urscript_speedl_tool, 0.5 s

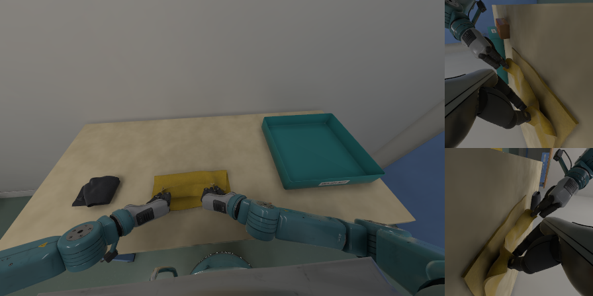R -32 498 220, -11 62 78, -99 -2 -12, 0, tips 15 37 126, 16 52 126, 7 45 63. L -201 495 198, -11 62 78, -99 2 -15, 0, tips 15 -34 125, 17 -50 125, 6 -45 63. Base. Head -5 51. Camera 1345, 0 77 63, 100 0 0

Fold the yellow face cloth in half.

speedl(in_tool([0.000, -0.013, 0.000, 0.00, 0.00, 0.00]), a=5) # right
rq_move(196) # right
set_thumb([-0.006, -0.088, 0.021]) # right
set_index([-0.013, 0.092, 0.024]) # right
set_middle([0.000, -0.003, 0.015]) # right
speedl(in_tool([0.000, 0.013, 0.000, 0.00, 0.00, 0.00]), a=5) # left
rq_move(194) # left
set_thumb([-0.006, 0.082, 0.022]) # left
set_index([-0.013, -0.096, 0.025]) # left
set_middle([0.000, 0.001, 0.020]) # left
set_base([0.000, 0.000, 0.000])
set_head([0.00, 0.00])
